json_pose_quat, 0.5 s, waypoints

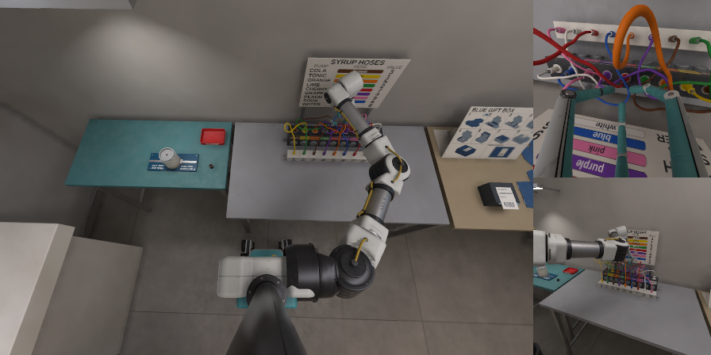R 732 -376 212, 14 -17 -98, 45 89 -9, 32, tips 0 -22 199, 19 11 200, -20 11 200. Base. Head 0 68. Camera 34 -9 1168, 37 0 -93, 0 -100 0
{"arm": {"position": [0.732, -0.376, 0.212], "rotation": [0.088, 0.229, 0.967, -0.065], "gripper": 0.032, "thumb": [0.000, -0.022, 0.199], "index": [0.019, 0.011, 0.200], "middle": [-0.020, 0.011, 0.200]}, "base": [0.000, 0.000, 0.000], "head": [0.001, 1.186]}

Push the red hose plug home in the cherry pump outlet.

{"arm": {"position": [0.730, -0.375, 0.240], "rotation": [0.088, 0.229, 0.967, -0.066], "gripper": 0.050, "thumb": [0.000, -0.031, 0.199], "index": [0.027, 0.016, 0.200], "middle": [-0.027, 0.016, 0.200]}}
